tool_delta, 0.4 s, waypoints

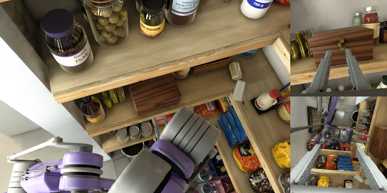R 69 596 84, 0 100 0, -30 0 95, 80. L 60 887 271, -23 0 97, 97 4 23, 30. Camera 952, 0 92 39, 100 0 0

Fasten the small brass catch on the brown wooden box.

R501500500 L500484449480501500500
